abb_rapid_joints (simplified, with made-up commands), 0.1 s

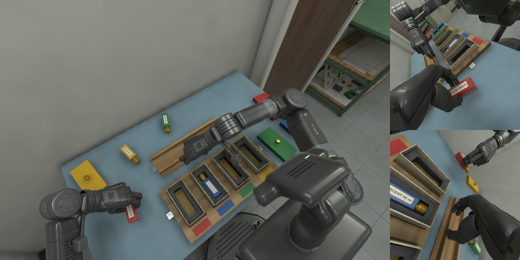R joints 111 25 -78 111 83 -65 1, 475 50 892, 28 -3 -96, 13 99 0, 43, tips 15 18 124, 24 76 125, 7 76 125, -10 40 66, -21 39 60. L joints 108 71 -72 93 128 -99 -68, 447 339 906, 0 1 -100, 17 98 0, 27, tips 15 -27 124, 23 -69 125, 7 -69 124, -10 -42 56, -22 -42 51. Torso joints 124. Base. Camera 206 227 1586, 45 -31 -84, -58 -81 -1
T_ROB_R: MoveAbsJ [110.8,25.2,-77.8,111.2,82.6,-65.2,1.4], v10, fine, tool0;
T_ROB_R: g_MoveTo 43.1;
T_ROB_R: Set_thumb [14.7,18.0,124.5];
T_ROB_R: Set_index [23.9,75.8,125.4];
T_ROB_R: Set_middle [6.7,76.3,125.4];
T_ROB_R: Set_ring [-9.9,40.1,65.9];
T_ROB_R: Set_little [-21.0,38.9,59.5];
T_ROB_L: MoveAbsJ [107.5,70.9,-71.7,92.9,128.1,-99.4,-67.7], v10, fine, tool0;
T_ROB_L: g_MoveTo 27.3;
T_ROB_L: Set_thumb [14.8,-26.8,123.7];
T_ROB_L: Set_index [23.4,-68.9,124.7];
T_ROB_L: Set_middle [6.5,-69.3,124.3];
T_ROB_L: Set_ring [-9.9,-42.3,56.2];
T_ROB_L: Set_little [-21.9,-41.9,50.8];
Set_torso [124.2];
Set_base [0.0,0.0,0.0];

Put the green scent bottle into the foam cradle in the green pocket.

T_ROB_R: MoveAbsJ [109.7,23.8,-78.3,101.3,83.3,-64.0,-4.7], v400, fine, tool0;
T_ROB_R: g_MoveTo 43.4;
T_ROB_R: Set_thumb [14.8,18.0,124.5];
T_ROB_R: Set_index [23.2,76.2,125.3];
T_ROB_R: Set_middle [6.6,76.4,125.4];
T_ROB_R: Set_ring [-10.0,40.1,66.0];
T_ROB_R: Set_little [-20.7,38.9,59.6];
T_ROB_L: MoveAbsJ [107.6,72.4,-71.5,104.5,128.8,-91.7,-57.1], v500, fine, tool0;
T_ROB_L: g_MoveTo 12.3;
T_ROB_L: Set_thumb [16.0,-40.8,120.0];
T_ROB_L: Set_index [22.7,-61.8,123.2];
T_ROB_L: Set_middle [5.6,-63.6,122.8];
T_ROB_L: Set_ring [-10.0,-42.5,56.0];
T_ROB_L: Set_little [-21.5,-42.0,50.6];
Set_torso [125.7];
